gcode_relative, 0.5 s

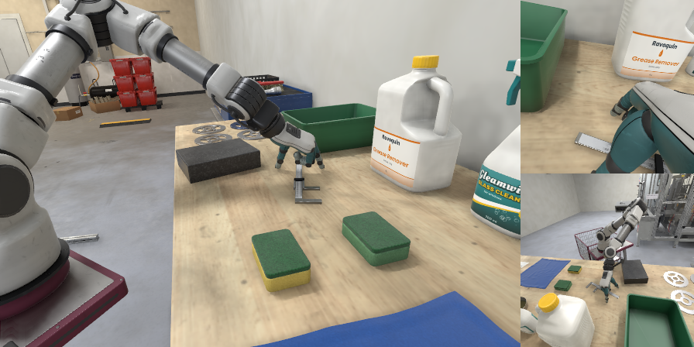R 825 -383 917, 33 13 -93, 36 -93 0, 69, tips 15 -10 124, 15 104 124, 6 43 74, -10 41 64. Camera 164 -666 1207, 78 48 -40, 50 -86 -5

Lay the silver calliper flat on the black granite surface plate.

G91 G1 X-23.2 Y-10.9 Z3.4 A0.0 B0.0 C0.2 S48.1
M100 (thumb) 0.0 16.5 -0.7
M100 (index) 0.0 -17.1 -1.7
M100 (ring) 0.0 -0.5 1.0
